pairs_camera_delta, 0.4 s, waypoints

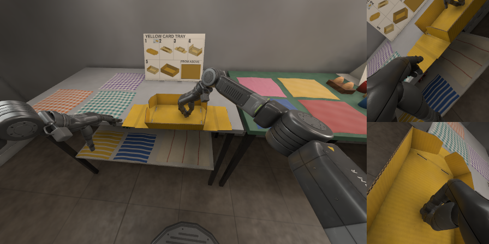R 13 -36 614, 2 70 71, -97 -15 18, 0, tips 12 41 123, 21 47 124, 4 49 125, -12 51 122, -28 90 109. L -308 54 478, 5 65 76, -40 71 -58, 96, tips 15 13 123, 25 -129 111, 4 -106 125, -13 -106 122, -28 -104 102. Base. Head 6 36. Camera 1267, -2 -70 -71

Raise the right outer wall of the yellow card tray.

R: position x=-1 y=+8 z=+8 rotation rx=-0.3 ry=-0.1 rz=+0.0 thumb thumb_x=+4 thumb_y=+13 thumb_z=-4 index index_x=+0 index_y=-3 index_z=-2 middle middle_x=+0 middle_y=-2 middle_z=-1 ring ring_x=+0 ring_y=+0 ring_z=+0 little little_x=+0 little_y=+0 little_z=+0 | L: position x=-11 y=+38 z=+20 rotation rx=+3.4 ry=+2.9 rz=+1.2 thumb thumb_x=+0 thumb_y=+0 thumb_z=+0 index index_x=+1 index_y=-7 index_z=-6 middle middle_x=+0 middle_y=+0 middle_z=+0 ring ring_x=+0 ring_y=+0 ring_z=+0 little little_x=+0 little_y=+1 little_z=+1 | base forward=+0 left=+0 turn_left=+0.0
